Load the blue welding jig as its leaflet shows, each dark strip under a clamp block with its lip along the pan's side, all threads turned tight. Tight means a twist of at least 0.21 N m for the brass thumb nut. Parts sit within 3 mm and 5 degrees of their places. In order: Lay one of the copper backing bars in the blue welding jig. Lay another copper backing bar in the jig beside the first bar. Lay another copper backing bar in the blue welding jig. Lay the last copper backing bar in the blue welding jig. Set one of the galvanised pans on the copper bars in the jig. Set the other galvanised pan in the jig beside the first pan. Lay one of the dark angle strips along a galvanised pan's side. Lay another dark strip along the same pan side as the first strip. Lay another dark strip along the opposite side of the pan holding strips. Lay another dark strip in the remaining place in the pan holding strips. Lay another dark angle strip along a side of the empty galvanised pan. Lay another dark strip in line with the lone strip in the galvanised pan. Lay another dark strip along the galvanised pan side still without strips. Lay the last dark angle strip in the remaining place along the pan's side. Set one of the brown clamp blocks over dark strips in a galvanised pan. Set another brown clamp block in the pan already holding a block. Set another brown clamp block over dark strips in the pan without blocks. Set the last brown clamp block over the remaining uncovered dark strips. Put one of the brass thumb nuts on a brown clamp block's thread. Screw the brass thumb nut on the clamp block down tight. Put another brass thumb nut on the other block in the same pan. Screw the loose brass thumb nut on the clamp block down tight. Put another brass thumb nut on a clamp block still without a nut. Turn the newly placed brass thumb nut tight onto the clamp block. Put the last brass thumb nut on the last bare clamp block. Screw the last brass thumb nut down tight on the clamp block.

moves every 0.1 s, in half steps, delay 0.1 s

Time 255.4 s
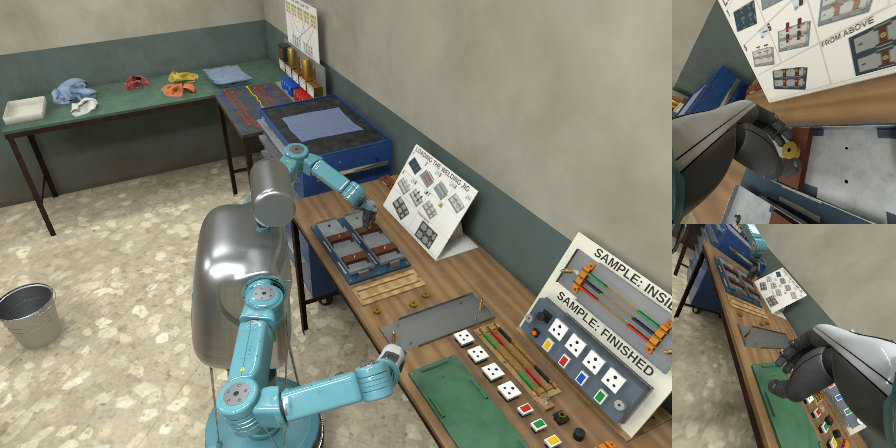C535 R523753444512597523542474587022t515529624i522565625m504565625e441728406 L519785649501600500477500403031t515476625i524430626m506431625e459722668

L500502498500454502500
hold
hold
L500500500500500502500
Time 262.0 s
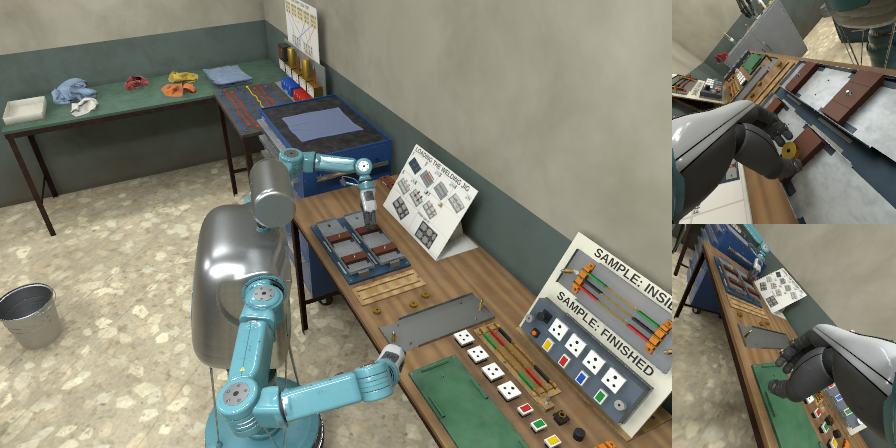C535 R523753444512597523542474587022t515529624i522565625m504565625e441729406 L519785649500600500474500597031t515476625i524430626m506431625e446728674

L498500500500500500500
hold
L500500500t500496500i500503500m500503500
Lt500494500i500506500m500505500
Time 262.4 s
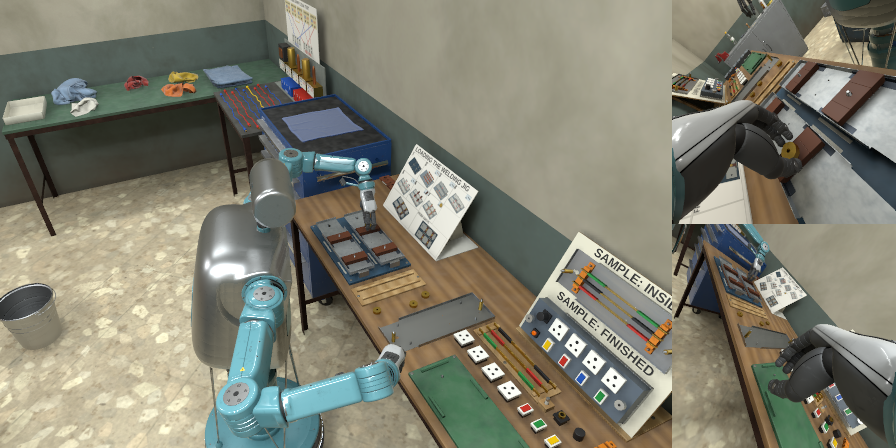C535 R523753444512597523542474587022t515529624i522565625m504565625e441729406 L519785649500600500474500597029t515475625i524431626m506431625e446728674

Lt500494500m500505500
Li500506500m500505500
Lt500499499i500506500m500501500
Lt500497499i500502500
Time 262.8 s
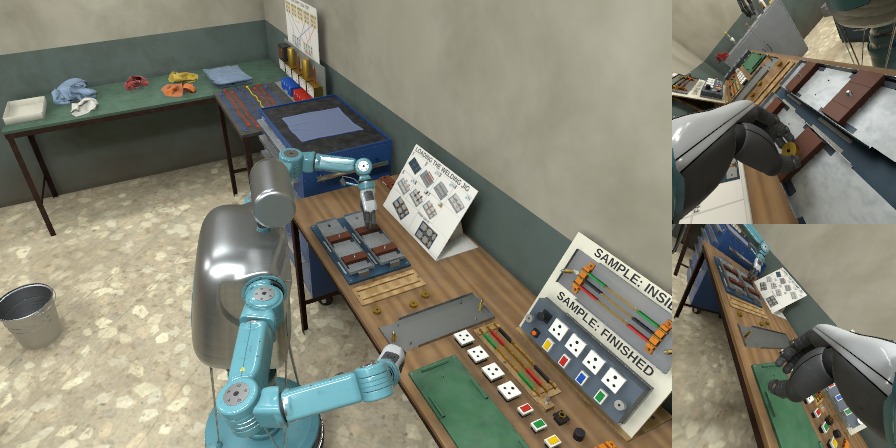C535 R523753444512597523542474587022t515529624i522565625m504565625e441729406 L519785649500600500474500597021t515473625i525438626m506435626e446728674

Lt501484496i498505498m500507497
Lt502472491i498511496m499512495
L500500500500506500500i498511496
L500500500500542500500i498512496m499512495e542492487
L502500500500574500500
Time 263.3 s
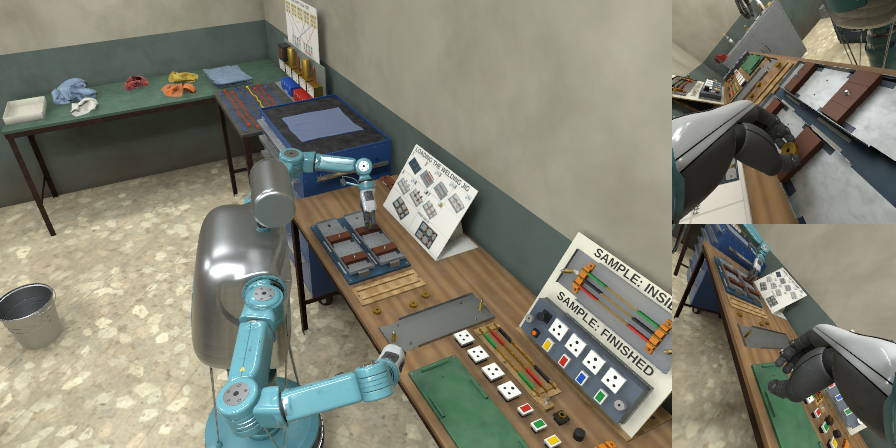C535 R522753445512597523542474587022t515529624i522565625m504565625e441729406 L519785650500600500486500599017t516469625i524438626m505436625e449728673

L502500498500560500500t501474490m500513495
Lt498471488i497515494m501513494
Lt495468486i497517493
Lt495466485i498518493m500513494
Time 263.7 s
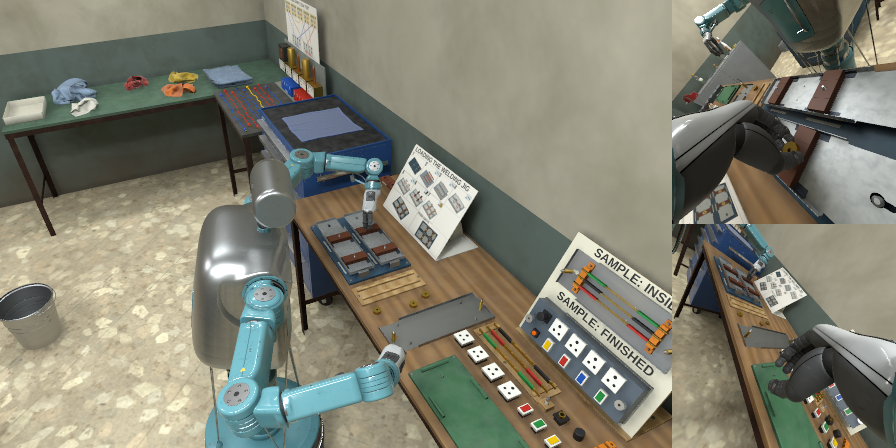C535 R523753444512597523542474587022t515529624i522565625m504565625e441729406 L519785649500600500511500599016t522469625i523437625m506438625e457727670

Lt494467485i498518493m500513494
L498500500500524500500t493467485
L500500500500566500500
L500500498500572502500e561494465
L500500498502542502500t489469486m501515493
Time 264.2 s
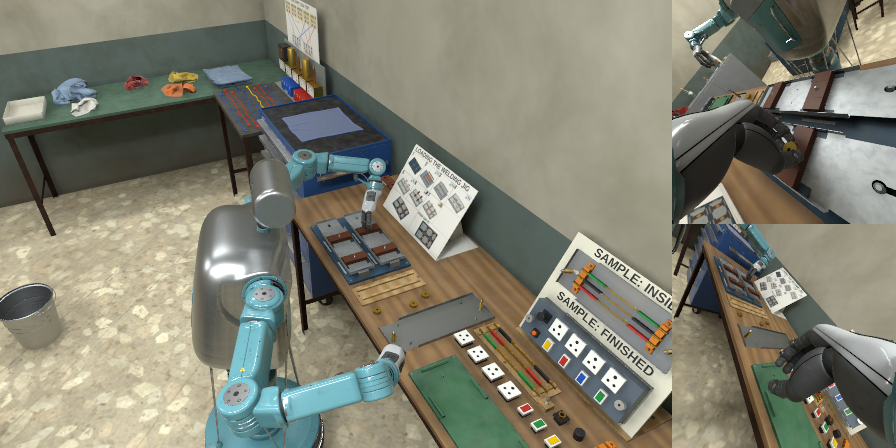C535 R523753444512597523542474587022t515529624i522565625m504565625e441729406 L519785649500600499538501592014t525467624i525438625m505438625e465727666

hold
Lt484469486m501513494
hold
Lt489475490i498513496m501510495
L498500500500498500500t494492498i499504499m501503499
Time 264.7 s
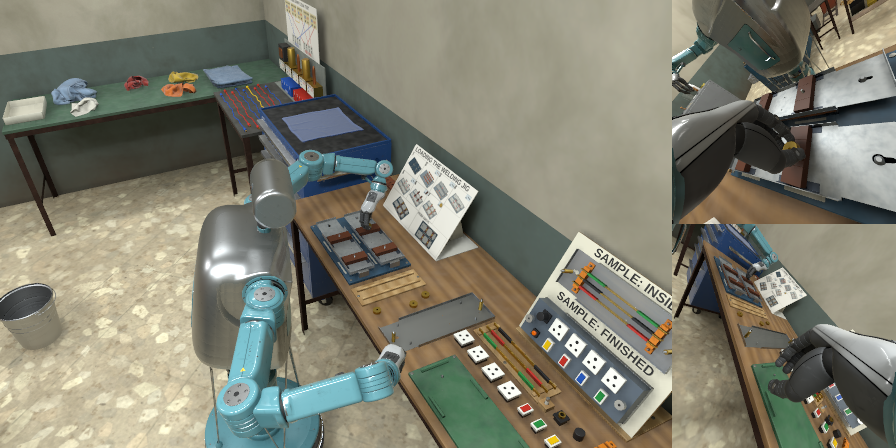C535 R523753444512597523542474587022t515529624i522565625m504565625e441729406 L519785649500600500547500588014t527467624i525438625m505439625e466727665

L498500500500494500500t500501500i500499500m500499500
L498500500502490502500t500501500
L498496500502488502500t500501500i500498500m500498500
L499478494500490500500t499502500i500498500m500498500
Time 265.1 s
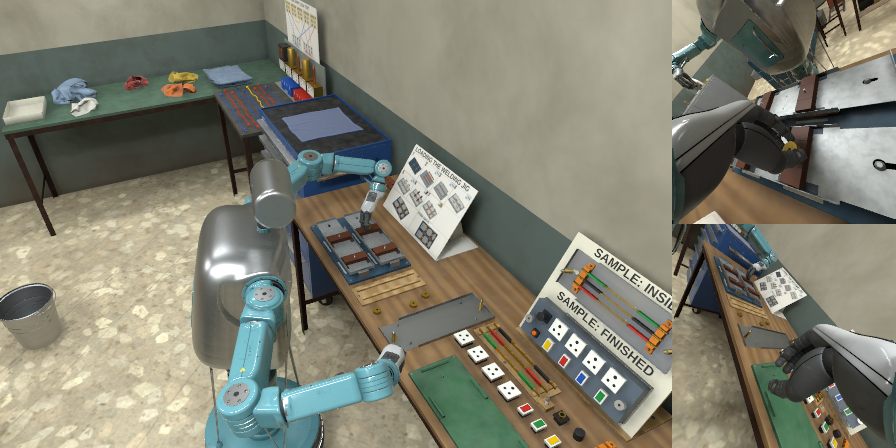C535 R523753444512597523542474587022t515529624i522565625m504565625e441729406 L519785649500600500541500591018t527470624i525436625m504437625e464727666

L499460480500486500500t497506500i500494500m500494500
L500462441500464500500t493512500i499489500m501488500
L501474400500442500500t491510500i499491500m501490500e455488522
L501484378500428500500t492506500m501494500e455484520
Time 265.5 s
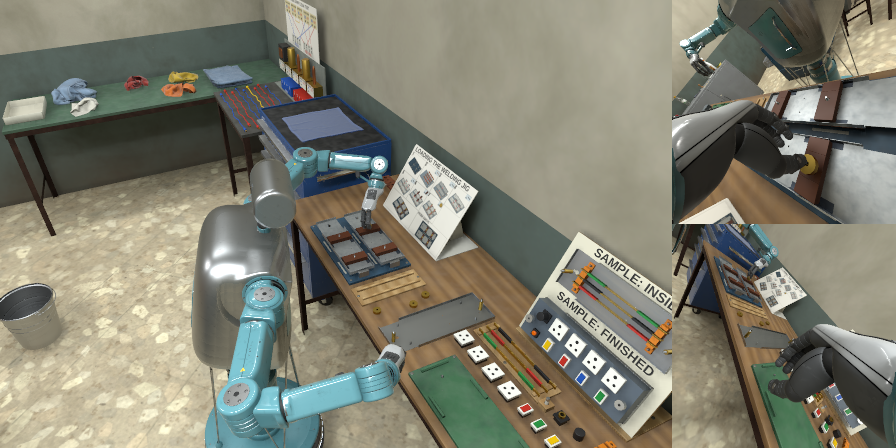C535 R523753444512597523542474587022t515529624i522565625m504565625e441729406 L519778638500600501518499598038t521479624i524426625m505427625e458724669

L502488370498422500500t495502500m501498500
L500490370498422498500t497501500
L501494374498424498500e494474499
L501496386498434498500e512462490
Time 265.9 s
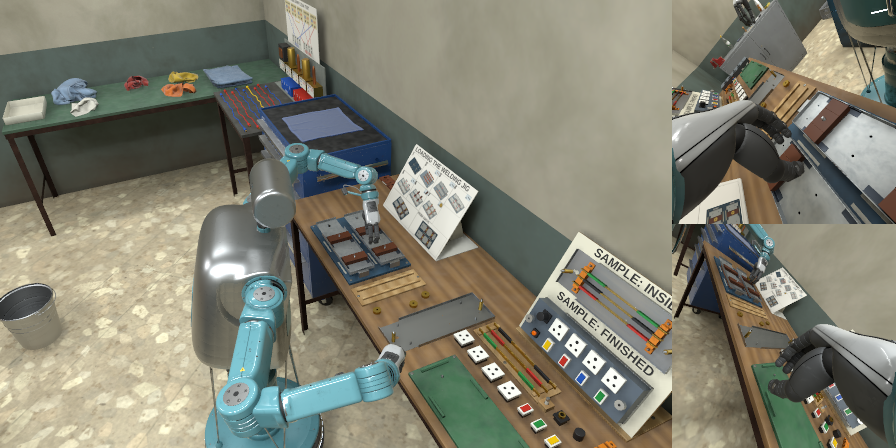C535 R523753445512597523542474587022t515529624i522565625m504565625e441729406 L520776611499600502463498593042t516482624i524425625m506425625e453720670

L499498401496442499500e523456480
L499502409498446498500e536454472
L499504413498448498500e549468465
L499506413498450500500e562490461
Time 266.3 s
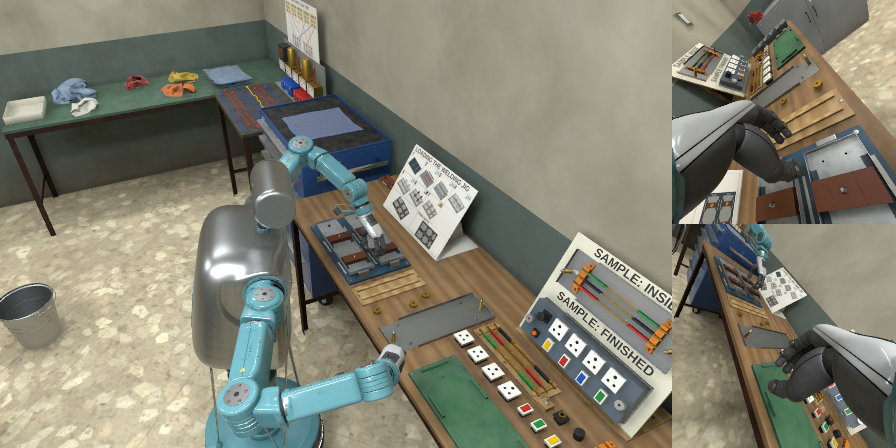C535 R523753444512597523542474587022t515529624i522565625m504565625e441729406 L520776592499600501430499571042t516482624i524425625m506425625e461711665

Re500496500 L499508413498450500500e573508453
L502514402500442500500e598526431
L503516388500432498500e616524397
L503518374497426496500e621510354
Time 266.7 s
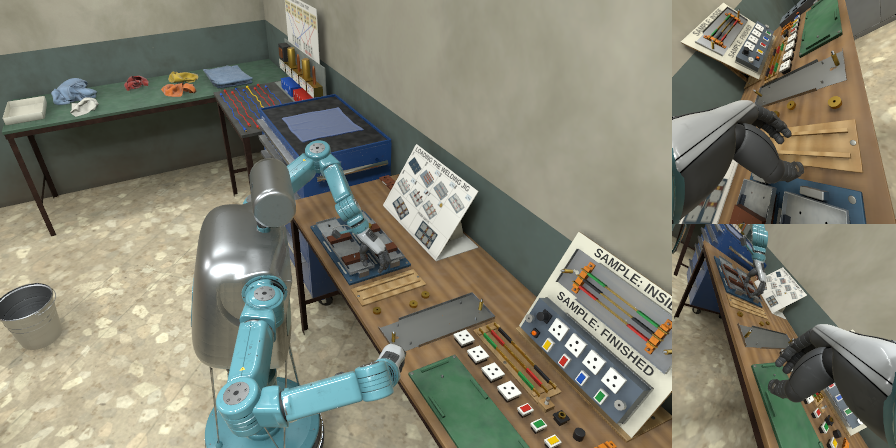C535 R523753445512597523542474587022t515529624i522565625m504565625e441728406 L520779571499600501407498537042t516482624i524425625m506425625e481714650

L502522372497424496500e607504321
L501530386500432498500
L499544409500444500500
L500548443500464500500
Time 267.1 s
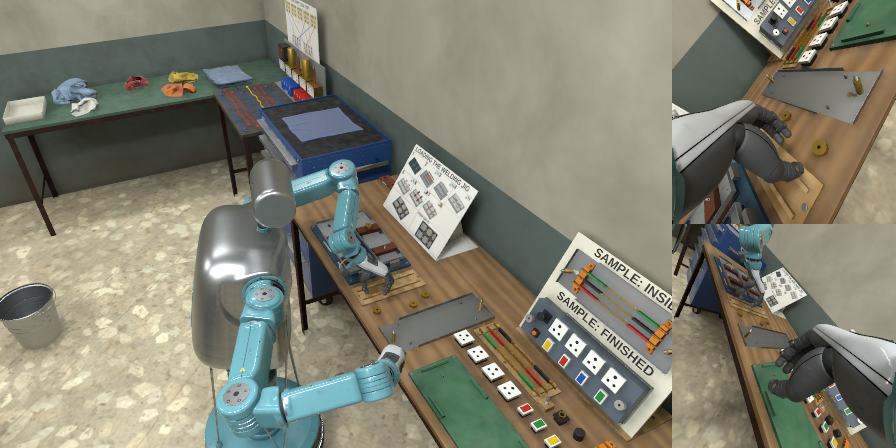C535 R523753444512597523542474587022t515529624i522565625m504565625e441728406 L520785547499600500401500489042t516482624i524425625m506425625e499718616

L500544476
L499528494500496498500
L500512500
hold
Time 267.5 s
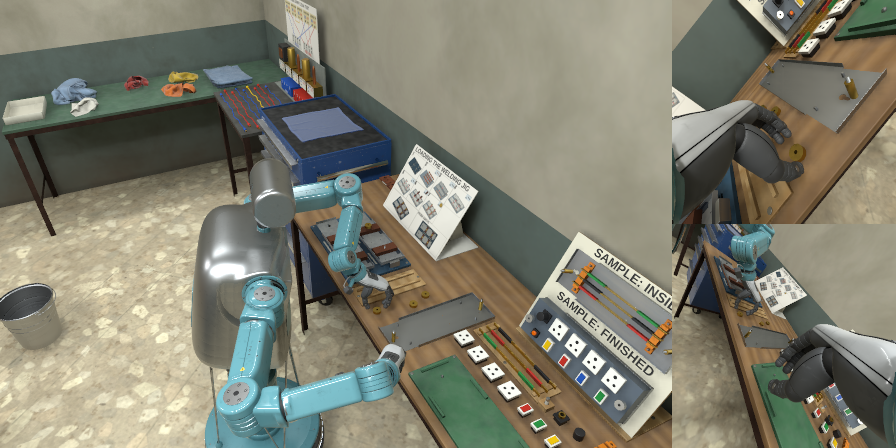C535 R523753445512597523542474587022t515529624i522565625m504565625e441728406 L520792544500600500402500482042t516482624i524425625m506425625e500723610

hold
hold
L500512502500502500500
L502524500500504500500e502508498
L502530500
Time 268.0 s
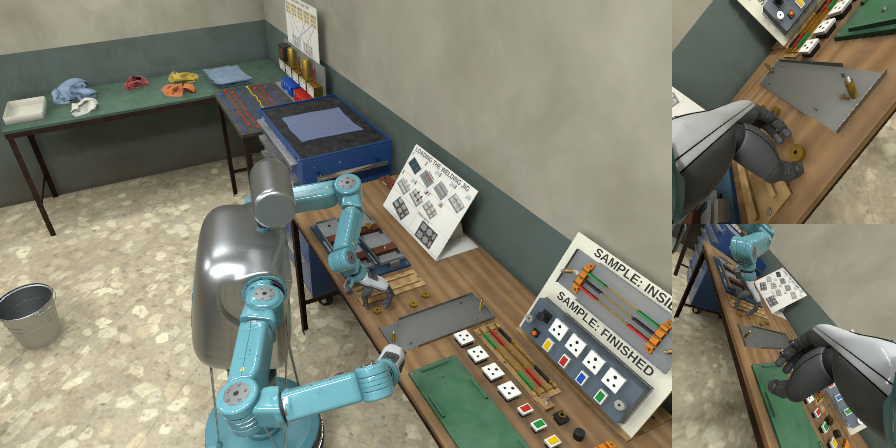C535 R523753444512597523542474587022t515529624i522565625m504565625e441729406 L521793544500600500401500483042t516482624i524425625m506425625e500724610

L500524500500502500500
L500514500
hold
hold
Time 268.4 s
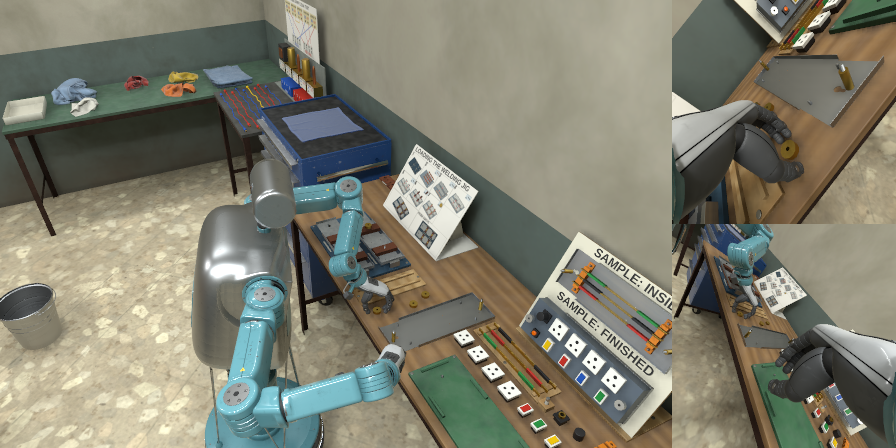C535 R523753444512597523542474587022t515529624i522565625m504565625e441729406 L521797544500600500401500484042t516482624i524425625m506425625e501725609

hold
Lt500495500i500505500m500505500
hold
Li500505500m500505500
Lt499496500i500505500m500505500
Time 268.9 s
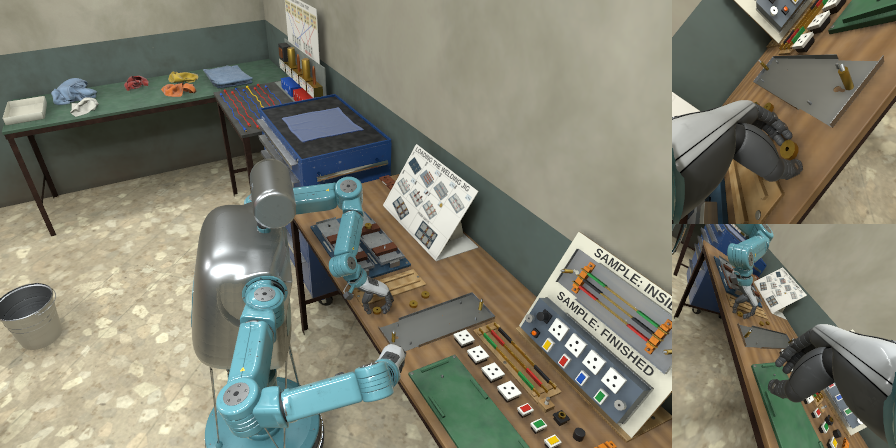C535 R523753444512597523542474587022t515529624i522565625m504565625e441729406 L521797544500600500401500484032t516477624i524430625m506429625e501725609

Li500505500m500505500
Lt500497500i500505500m500505500
Lt500496500i500505500m500505500
Lt500496500i500505500m500505500
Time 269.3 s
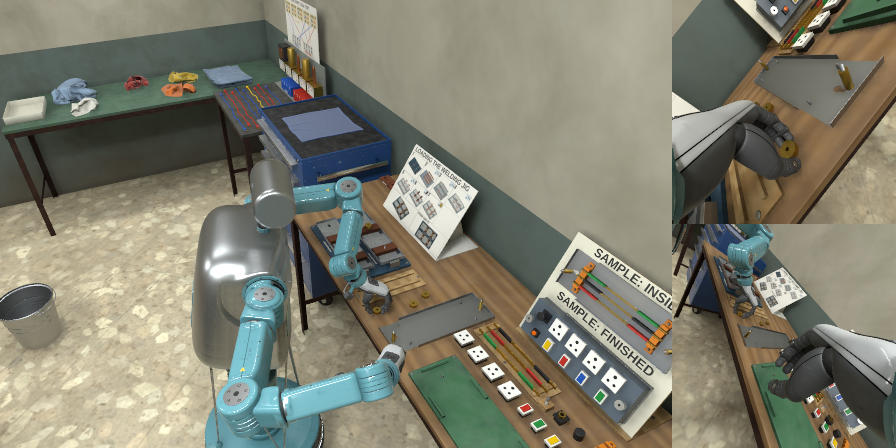C535 R523753444512597523542474587022t515529624i522565625m504565625e441729406 L521797544500600500401500484023t515474624i524436626m506435625e501725609

Lt500501500i500501500m501500500
Lt501490497i499505498m500504498
Lt502480494i498509497m500508496
Lt503473490i498513495m499512494
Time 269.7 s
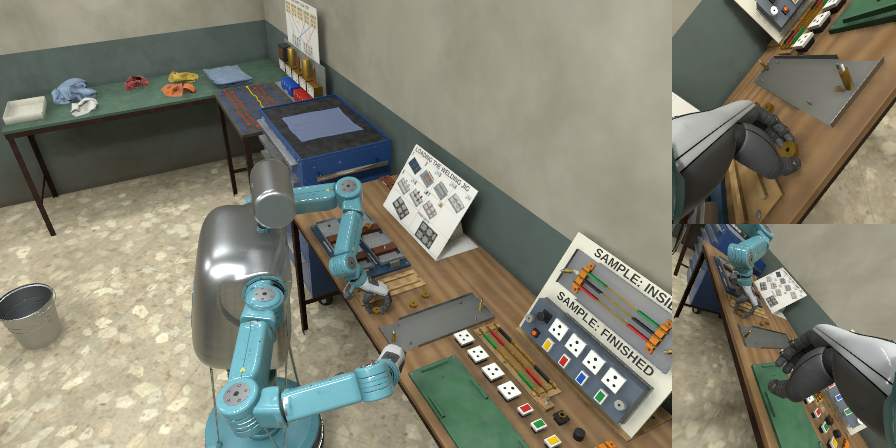C535 R523753444512597523542474587022t515529624i522565625m504565625e441729406 L521797544500600500401500484020t515472624i524437625m507437625e501725609

L500488500t503475491m499512495
L500466500t502475492i498513496m499513495
L502442514500492500500t501482495i498509497m500510496
L506424537500476500500t500484495i499507498e490454522
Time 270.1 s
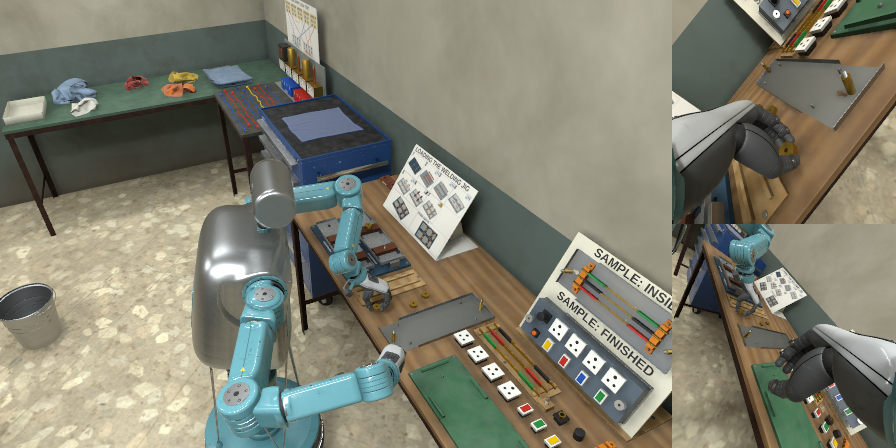C535 R523753444512597523542474587022t515529624i522565625m504565625e441729406 L521791545500600500402500482018t516471624i524439625m506437625e500722611

L511426567500454500500e486452537
L517446597500434500500t501482494i499508498e485470545
L520466616500422502500t501479493i498509497m499512495e484478547
L521478624502416502500t501477492i498510497m499513495e477456544
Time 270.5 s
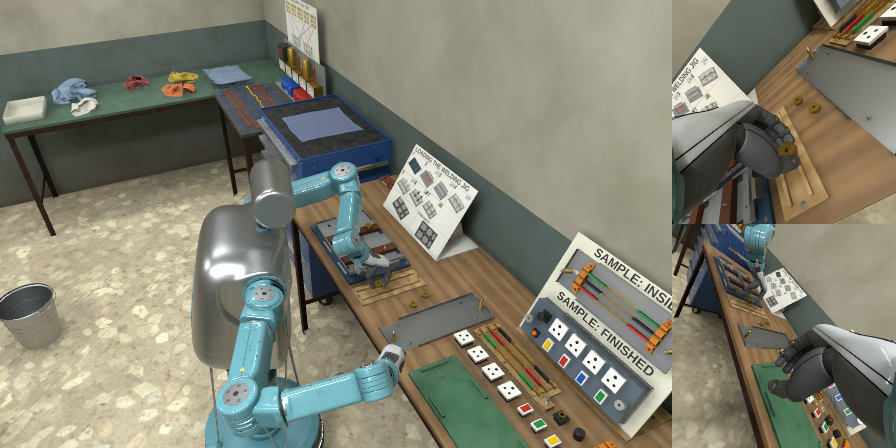C535 R523753444512597523542474587022t515529624i522565625m504565625e441729406 L524779564500600499418500443018t516471624i524439625m507437625e497715620

L522482626502414500500t501475491i498511496m499514494e472442537
L522486626502414500500e474448535
L524496628502412502500e478478538
Re500498500 L524504628502412502500e480488536
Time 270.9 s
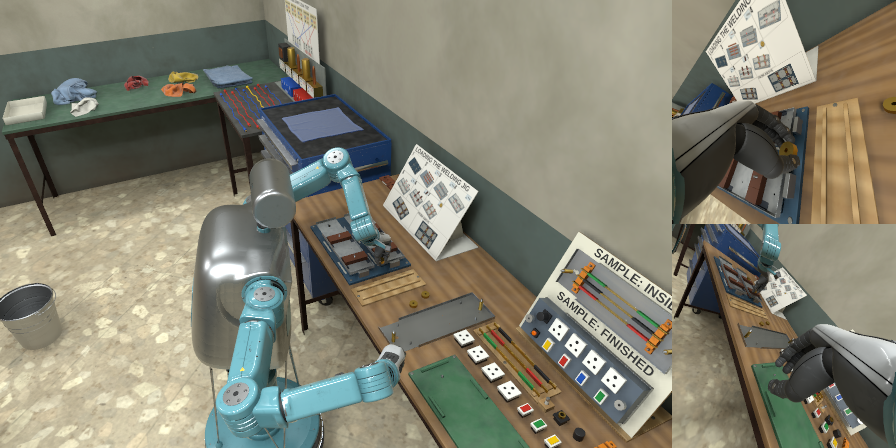C535 R523753444512597523542474587022t515529624i522565625m504565625e441728406 L528776590500600500467500406017t515471624i524440625m507437625e491706628

L522510626502416500500e485498531
L521510620502420500500e488508535
L516518595502436500500
L510528557502462500500
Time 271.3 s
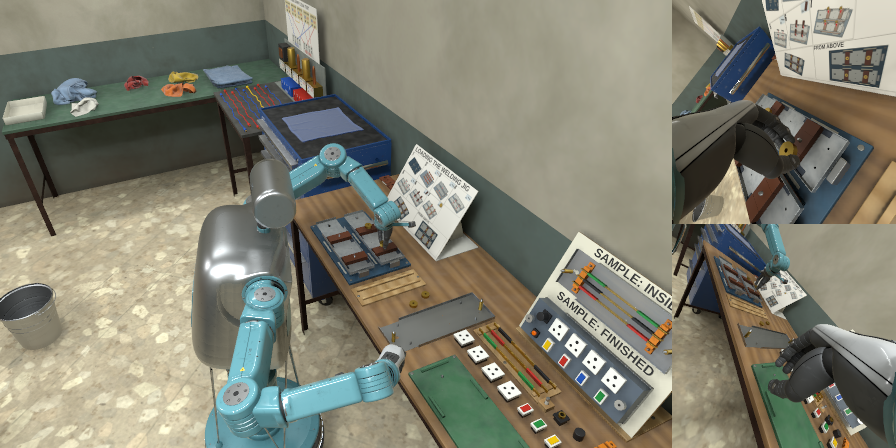C535 R523753445512597523542474587022t515529624i522565625m504565625e441729406 L532779614500600500522500403017t515471624i524440625m507437625e489707635

L504526524502484500500
L501512508t502478493i498508497m499512495
Lt501483495i498506498m499510496
L500500500500500500500
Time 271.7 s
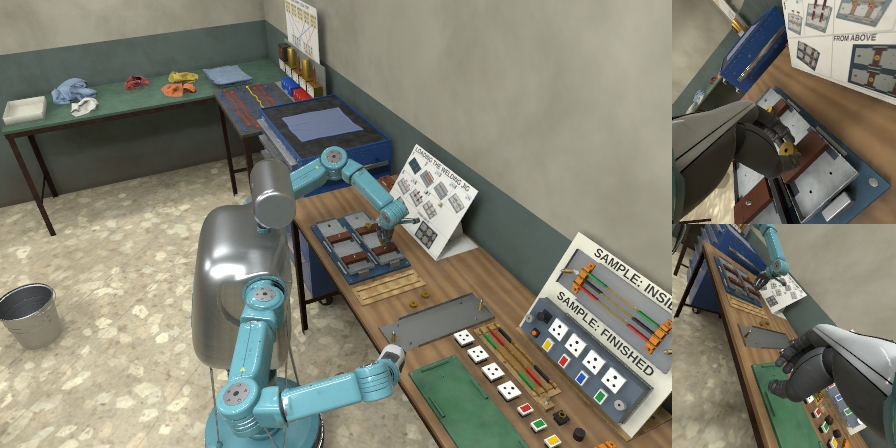C535 R523753444512597523542474587022t515529624i522565625m504565625e441729406 L533782617500600500529501404018t515471624i524439625m506437625e489710636

hold
hold
L504506499500500502500
L508512501501500506500
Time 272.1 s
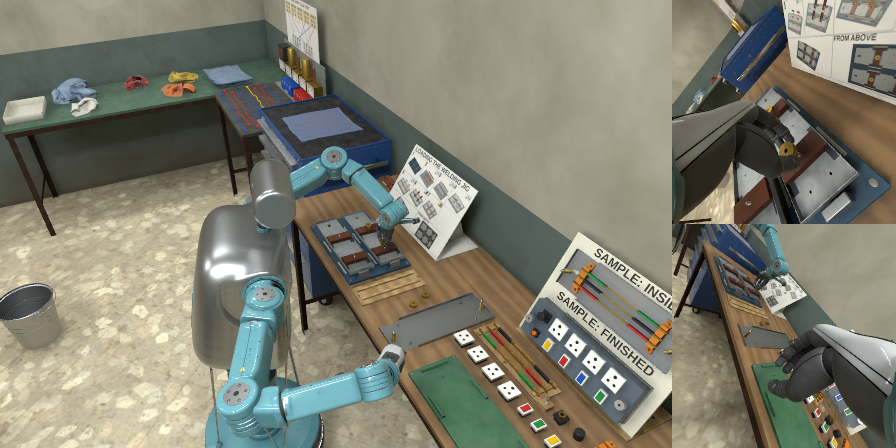C535 R523753444512597523542474587022t515529624i522565625m504565625e441729406 L533783617499600500530501405018t515471624i523439625m506437625e489710636

L506516501
L502514500
hold
hold
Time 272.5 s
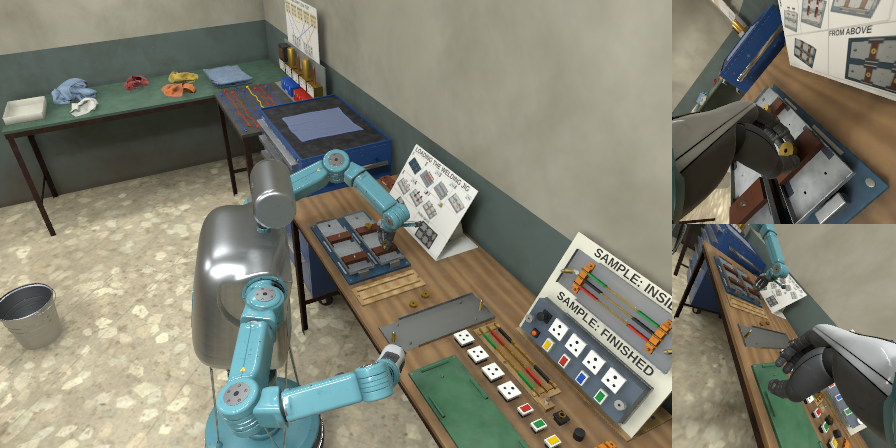C535 R523753444512597523542474587022t515529624i522565625m504565625e441729406 L534785617497600501530502405018t515471624i523439625m506437625e491712635

hold
L500502498500548500500t501480493i499508497m500512495
L502502498500598500500t502474490i499511496m500514493e470474538
L499502496500620500500t503471489i498513496m499516493
L499502496500620500500t503470487i498513495m499517492
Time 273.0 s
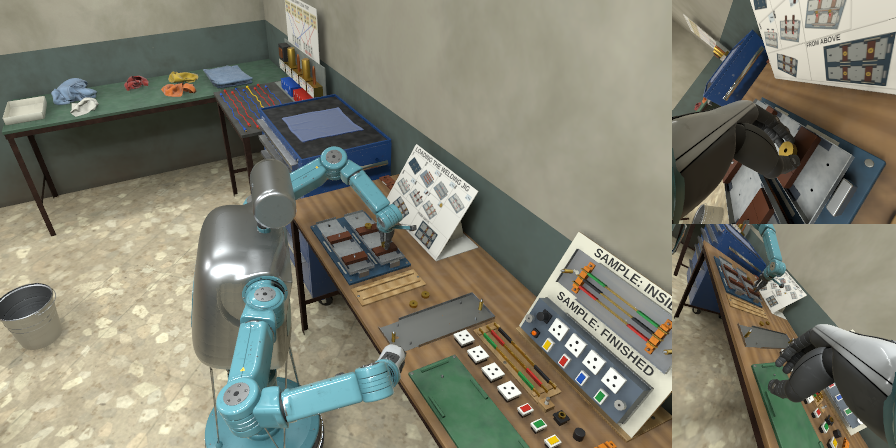C535 R523753444512597523542474587022t515529624i522565625m504565625e441728406 L534785617497600502486502401017t515471624i524440625m507437625e485708641

L497504496500620500500e434508586
L497502496498620500500t502470488
L495502497498622500500e411536594
L496502499498618500500
